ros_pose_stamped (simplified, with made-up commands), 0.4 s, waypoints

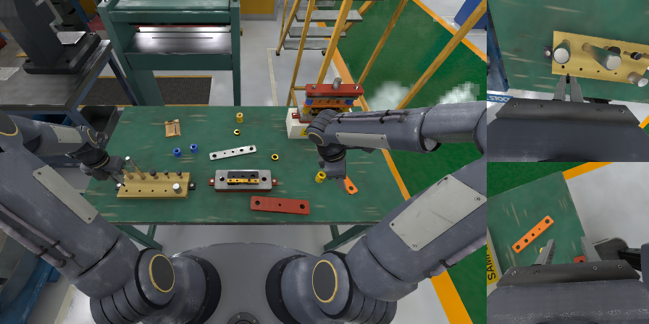R 361 -309 204, -13 -50 -86, -97 26 0, 52. L 401 451 112, 0 0 -100, 5 -100 0, 8. Base. Head 0 56. Camera 44 1 764, 56 0 -83, 0 -100 0
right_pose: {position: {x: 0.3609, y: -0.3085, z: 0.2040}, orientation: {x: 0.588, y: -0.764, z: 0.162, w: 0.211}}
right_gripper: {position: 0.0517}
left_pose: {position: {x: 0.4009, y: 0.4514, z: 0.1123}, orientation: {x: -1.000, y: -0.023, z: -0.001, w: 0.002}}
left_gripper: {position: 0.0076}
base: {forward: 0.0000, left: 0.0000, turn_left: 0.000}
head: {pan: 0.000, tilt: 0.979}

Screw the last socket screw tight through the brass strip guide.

right_pose: {position: {x: 0.3610, y: -0.3089, z: 0.2039}, orientation: {x: 0.588, y: -0.764, z: 0.162, w: 0.211}}
left_pose: {position: {x: 0.4110, y: 0.3072, z: 0.1327}, orientation: {x: -0.965, y: -0.263, z: 0.000, w: 0.001}}
left_gripper: {position: 0.0000}
base: {forward: 0.0001, left: 0.0000, turn_left: 0.000}
